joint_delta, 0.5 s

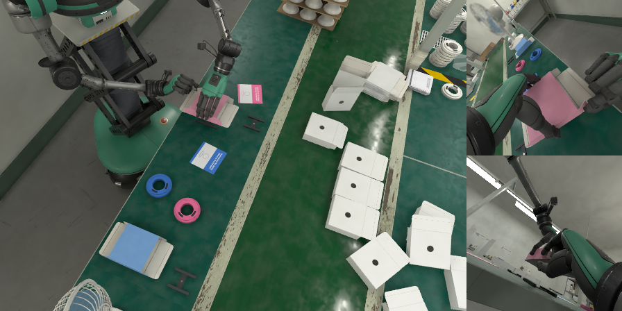R joints 17 8 -73 66 -122 -69 138, 421 102 63, 92 35 -17, 16 6 99, 6, tips 15 31 124, 15 62 125, 6 44 75, -10 40 66, -22 39 60. L joints 47 33 -51 84 78 -64 -46, 512 74 86, 1 -4 -100, -23 97 -4, 96, tips 16 16 121, 21 -114 120, 4 -111 122, -13 -108 121, -28 -105 102. Torso joints 292. Base. Camera 1061 -481 1039, -30 41 -86, 74 67 6

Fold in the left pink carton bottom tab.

R521506507486509508522501t500500500i500501500m500499499r499500500l501500500 Lt499495501i500509504m500502500r500503501l500500500 B500500500
